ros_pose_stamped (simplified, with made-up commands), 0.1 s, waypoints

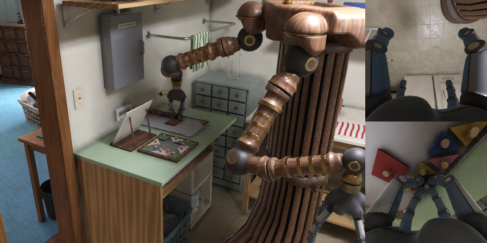R 333 -814 36, 0 0 -100, -79 -61 0, 22, tips 0 -21 179, 20 0 179, 0 20 179, -20 0 179. L 80 621 137, 0 0 -100, 0 -100 0, 195, tips 0 110 179, 110 0 179, 0 -110 179, -110 0 179. Base. Camera 823 1430 959, -21 -89 -39, -97 23 1
right_pose: {position: {x: 0.3331, y: -0.8135, z: 0.0359}, orientation: {x: 0.897, y: -0.443, z: -0.001, w: 0.000}}
right_gripper: {position: 0.0216}
right_thumb: {thumb_x: 0.0000, thumb_y: -0.0208, thumb_z: 0.1786}
right_index: {index_x: 0.0204, index_y: -0.0004, index_z: 0.1792}
right_middle: {middle_x: 0.0003, middle_y: 0.0204, middle_z: 0.1791}
right_ring: {ring_x: -0.0204, ring_y: 0.0003, ring_z: 0.1791}
left_pose: {position: {x: 0.0798, y: 0.6214, z: 0.1371}, orientation: {x: 1.000, y: 0.000, z: 0.000, w: 0.001}}
left_gripper: {position: 0.1954}
left_thumb: {thumb_x: 0.0000, thumb_y: 0.1097, thumb_z: 0.1789}
left_index: {index_x: 0.1098, index_y: 0.0000, index_z: 0.1788}
left_middle: {middle_x: 0.0000, middle_y: -0.1098, middle_z: 0.1788}
left_ring: {ring_x: -0.1098, ring_y: 0.0000, ring_z: 0.1788}
base: {forward: 0.0000, left: 0.0000, turn_left: 0.000}

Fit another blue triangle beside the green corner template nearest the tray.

right_pose: {position: {x: 0.3334, y: -0.8134, z: 0.0345}, orientation: {x: 0.899, y: -0.439, z: -0.001, w: 0.000}}
right_gripper: {position: 0.0163}
right_thumb: {thumb_x: 0.0000, thumb_y: -0.0180, thumb_z: 0.1786}
right_index: {index_x: 0.0159, index_y: -0.0004, index_z: 0.1792}
right_middle: {middle_x: 0.0003, middle_y: 0.0169, middle_z: 0.1790}
right_ring: {ring_x: -0.0169, ring_y: 0.0003, ring_z: 0.1790}
left_pose: {position: {x: 0.0798, y: 0.6222, z: 0.1368}, orientation: {x: 1.000, y: 0.000, z: 0.000, w: -0.001}}
base: {forward: 0.0003, left: -0.0002, turn_left: 0.000}
